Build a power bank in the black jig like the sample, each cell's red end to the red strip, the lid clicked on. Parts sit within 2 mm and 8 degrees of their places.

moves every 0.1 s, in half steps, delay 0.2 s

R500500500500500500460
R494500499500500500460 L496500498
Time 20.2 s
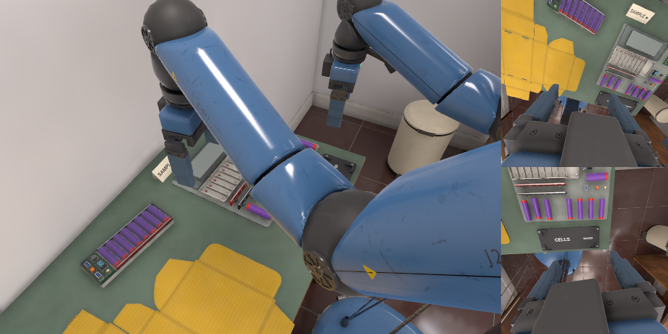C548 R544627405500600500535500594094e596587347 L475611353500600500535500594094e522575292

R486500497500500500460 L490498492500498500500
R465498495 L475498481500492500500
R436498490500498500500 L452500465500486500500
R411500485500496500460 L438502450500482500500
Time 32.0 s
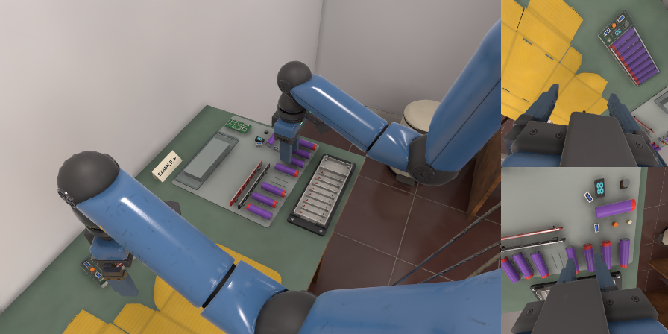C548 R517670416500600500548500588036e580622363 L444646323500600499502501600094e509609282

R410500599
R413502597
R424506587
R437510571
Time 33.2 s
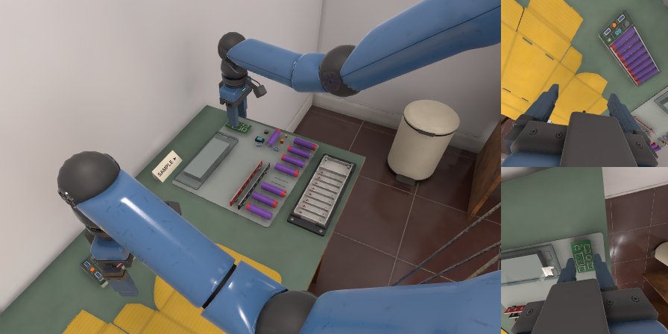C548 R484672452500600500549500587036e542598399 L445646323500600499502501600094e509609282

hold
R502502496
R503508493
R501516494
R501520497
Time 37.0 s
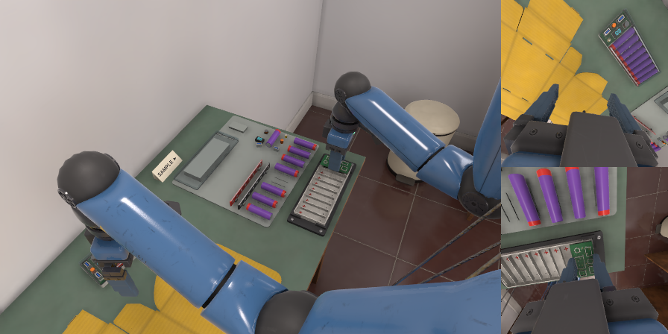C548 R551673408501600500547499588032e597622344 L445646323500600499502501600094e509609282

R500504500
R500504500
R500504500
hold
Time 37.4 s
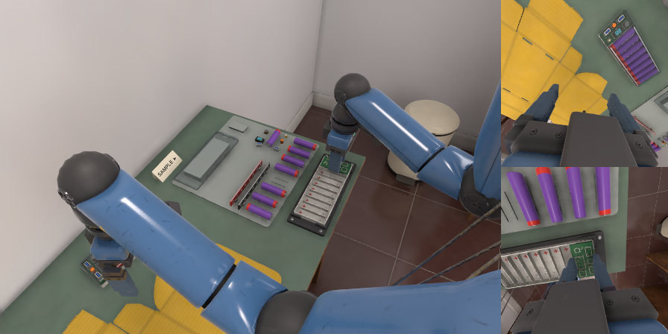C548 R551674408501600500547499588032e598622343 L445646323500600499502501600094e509609282

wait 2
R502500499500500500510
R502500499500500500504
hold
R500498500
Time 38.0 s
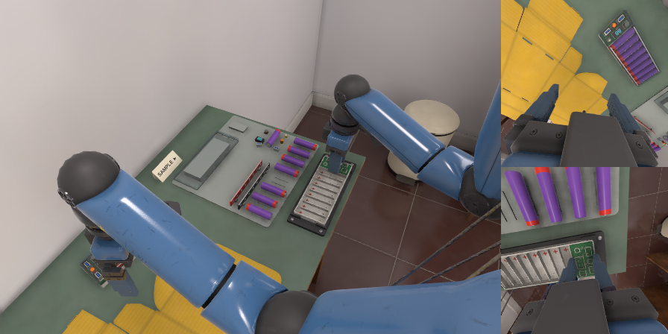C548 R551675408501600500547499588032e598622343 L445646323500600499502501600094e509609282

R500492500
R500480500
R494476499500496500500
R488482496498490501500
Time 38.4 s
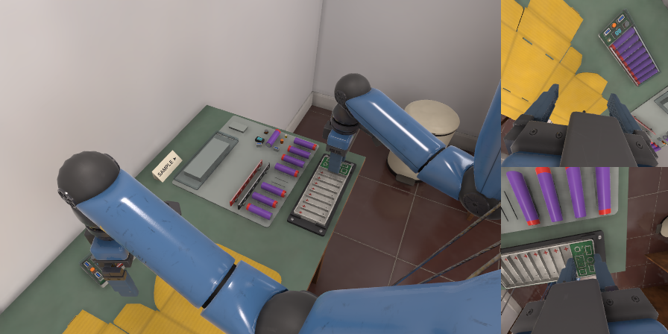C548 R551674407501600500547499588036e598622343 L445646323500600499502501600094e509609282

R467488491498474501473
R438490486500450500500
R415494480500430500500
R401498475500418500500
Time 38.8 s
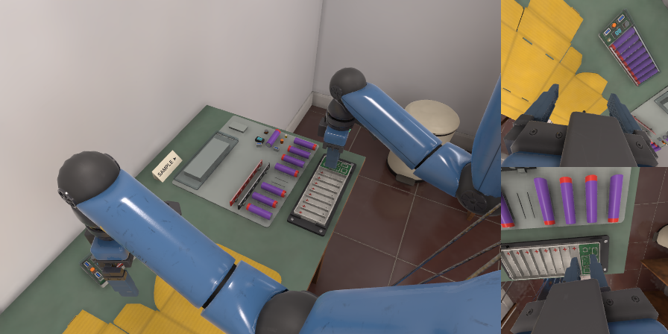C548 R545670406500600500533500594015e597622345 L445646323500600499502501600094e509609282

R397500473500414500500
R395500472498414501500
R396500474498414501500
R398502474499416503500
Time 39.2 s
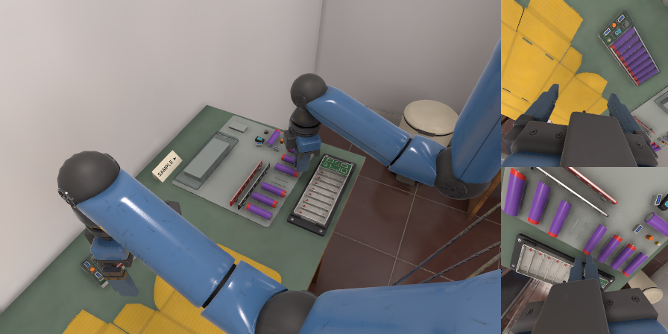C548 R523670401501600501472500596009e590623355 L445646323500600499502501600094e509609282

R408506475499424503500
R426510480498438501500
R449510488498458501500
R472508495501478502500
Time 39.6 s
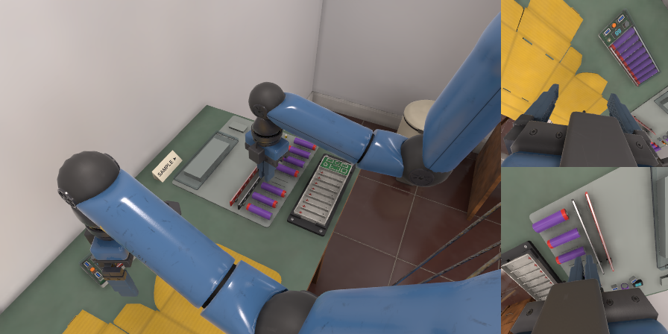C548 R502671395500600500422500563009e576622362 L444646323500600499502501600094e509609282

R489506498501490502500
hold
hold
hold
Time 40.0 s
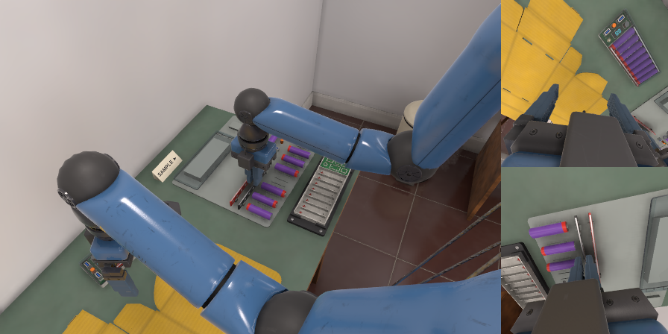C548 R497673394500600500413500549009e570621364 L445646323500600499502501600094e509609282

R500508500
R502514499
R502514499
R500510500
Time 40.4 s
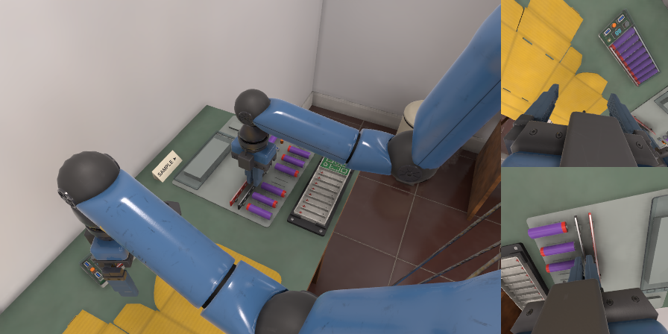C548 R497674394500600500413500549009e571621364 L445646323500600499502501600094e509609282

R500506500
R500502500500500500492
hold
hold
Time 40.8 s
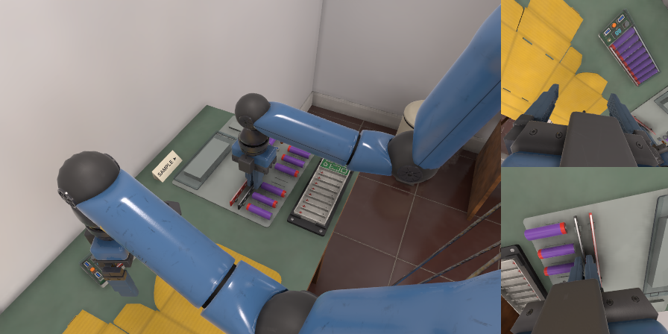C548 R497676394500600500413500549009e571621363 L445646323500600499502501600094e509609282

hold
hold
hold
hold
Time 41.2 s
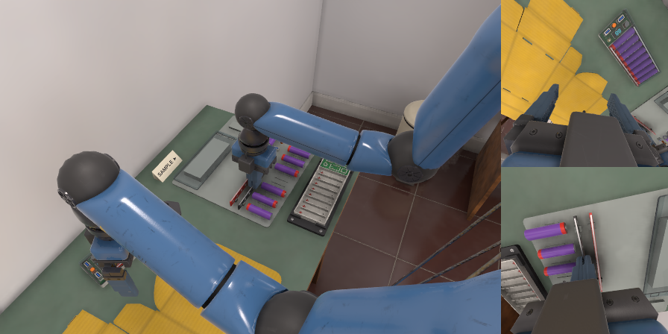C548 R497676394500600500413500549002e571621363 L445646323500600499502501600094e509609282

R500492500
R500482500
R500472500
R502468499
R509472496
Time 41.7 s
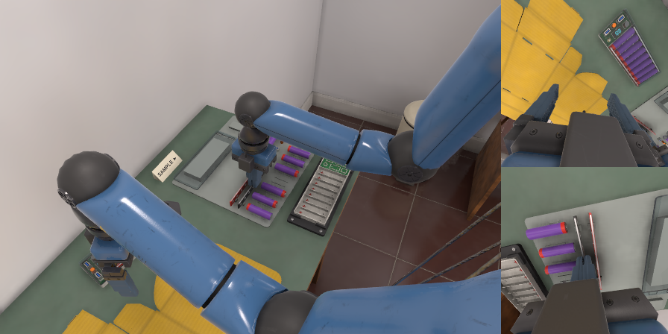C548 R497674394500600500413500549002e571621363 L445646323500600499502501600094e509609282

R524482493
R558490485
R588496477
R610498470499498498500
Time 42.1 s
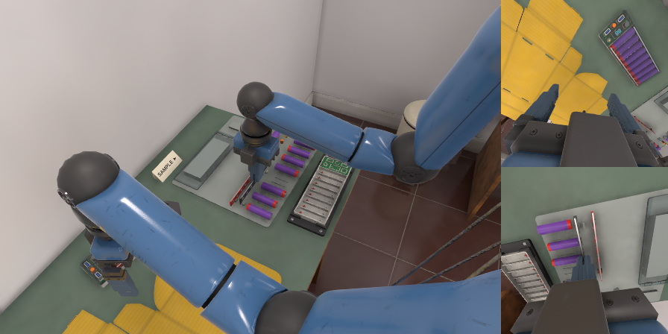C548 R499668393500600500413500549002e572621363 L444646323500600499502501600094e509609282

R619500469
R620502468500498500500
R614506469
R596510474
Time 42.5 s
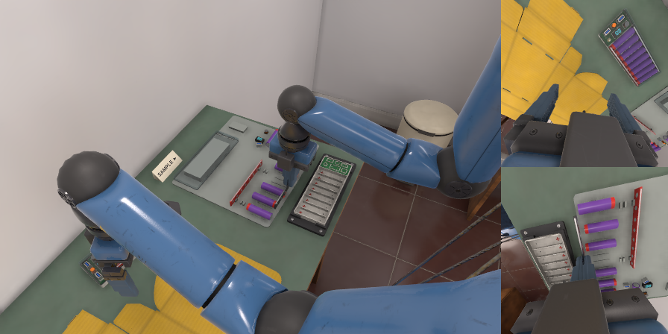C548 R522668387500600500413500549002e593623354 L445646323500600499502501600094e509609282

R573512480
R544510487
R521508496
hold
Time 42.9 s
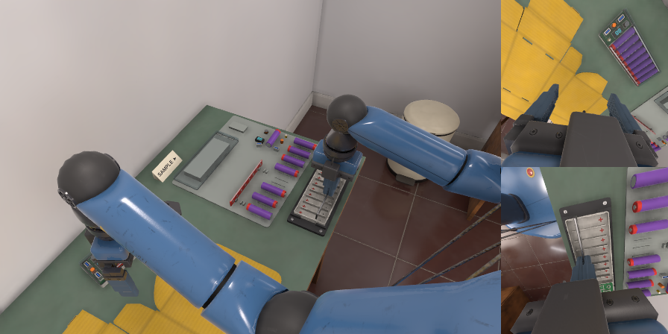C548 R543669381499600500412500548002e613618343 L445646323500600499502501600094e509609282

R500502500500498500500
hold
hold
R502500499
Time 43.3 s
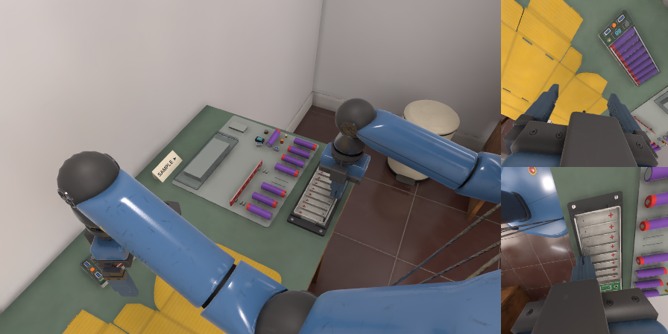C548 R546671381500600500412500548002e615617341 L444646323500600499502501600094e509609282

hold
R500500500
R499502503
R499504503
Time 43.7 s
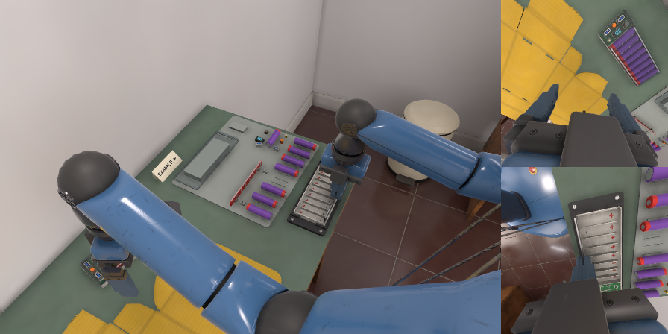C548 R546671381500600500412500547002e615617341 L445646323500600499502501600094e509609282

R501508502
R503510501
R502512499
R500512500
